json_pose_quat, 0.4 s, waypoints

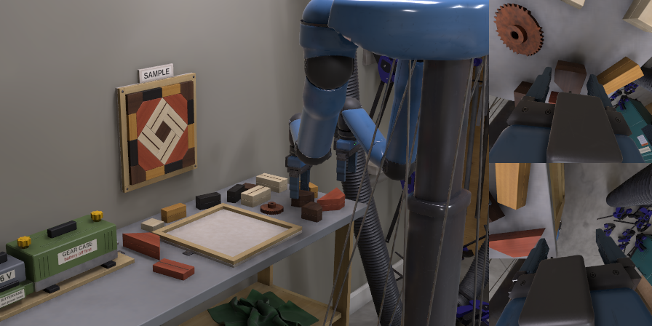R 394 -389 73, 1 -1 -100, 21 -98 1, 94. L 454 -203 45, -1 0 -100, 21 -98 -1, 71. Base. Camera -868 1646 852, 61 -73 -30, -76 -64 0
{"right": {"position": [0.394, -0.389, 0.073], "rotation": [0.004, 0.994, 0.105, 0.003], "gripper": 0.094}, "left": {"position": [0.454, -0.203, 0.045], "rotation": [0.003, -0.994, -0.106, 0.004], "gripper": 0.071}, "base": [0.000, 0.000, 0.000]}

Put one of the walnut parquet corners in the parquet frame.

{"left": {"rotation": [0.002, -0.994, -0.106, 0.004], "gripper": 0.031}}
